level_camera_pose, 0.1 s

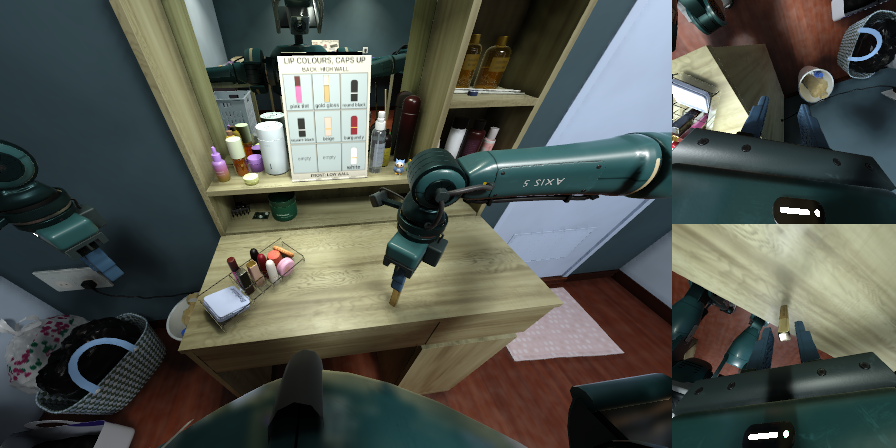R 125 353 252, 0 100 -1, 62 0 78, 31. L -424 331 256, 0 100 0, -91 0 42, 42. Base. Head -7 41. Camera 1213, 0 66 75, 100 0 0
R531588313500600499562500578031 L394583314500600500409500542042 B500500500 E500500

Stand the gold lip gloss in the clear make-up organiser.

R531589313500600499562500578031
